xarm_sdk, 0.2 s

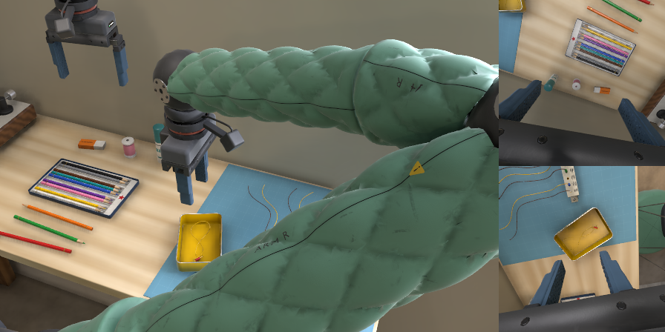R 493 -272 154, 0 -1 -100, -99 12 0, 50. L 640 -35 256, 0 0 -100, 0 100 0, 110. Camera -117 -510 754, 74 17 -65, 22 -97 0
right.set_servo_cartesian([493.4, -272.4, 154.2, 179.9, -0.3, -96.9])
right.set_gripper_position(388)
left.set_servo_cartesian([640.5, -34.8, 256.5, 179.9, -0.2, -180.0])
left.set_gripper_position(850)

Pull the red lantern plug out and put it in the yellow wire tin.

finish()
